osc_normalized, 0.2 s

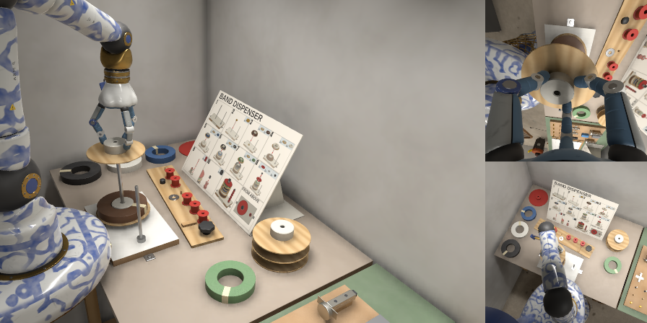R 324 184 237, -8 -5 -100, 90 -43 -5, 50, tips 0 -37 147, 19 11 143, -33 21 147. Base. Camera 55 -776 676, 50 74 -46, 84 -54 4

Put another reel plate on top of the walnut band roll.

[0.005, 0.002, -0.047, 0.008, 0.007, -0.005, 0.51, 0.000, 0.000, 0.000, 0.000, 0.000, 0.000, 0.000, 0.000, 0.000, 0.000, 0.000, 0.000]
